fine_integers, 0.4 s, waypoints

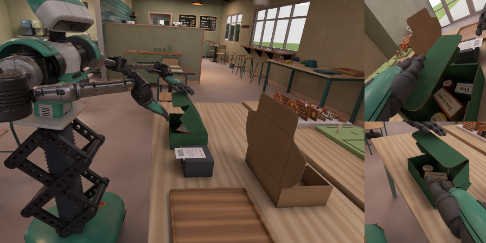R 394 -140 982, -37 29 -88, 73 67 -9, 29, tips 55 104 74, 27 143 97, 4 153 102, -17 145 98, -40 122 85. L 529 151 978, 13 -34 -93, -69 65 -33, 30, tips 55 -104 75, 26 -144 97, 4 -153 102, -17 -145 97, -40 -123 85. Base. Camera 496 -936 1315, 6 92 -39, 100 -5 5
39410,-13953,98225,-10952,-24214,-1535,2929,5531,10392,7447,2689,14310,9705,448,15332,10223,-1732,14493,9765,-4018,12244,8534,52861,15086,97824,11852,-28396,5752,2973,5520,-10358,7486,2648,-14355,9694,440,-15307,10181,-1746,-14464,9740,-3982,-12306,8526,0,0,0

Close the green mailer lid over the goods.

37066,-5875,100151,-12518,-21043,-904,2943,5581,10347,7451,2685,14323,9690,455,15346,10207,-1730,14491,9768,-4019,12254,8522,50714,14252,93699,11855,-28334,5891,3010,5530,-10352,7488,2642,-14363,9631,448,-15309,10176,-1751,-14477,9726,-4003,-12250,8580,13,0,0
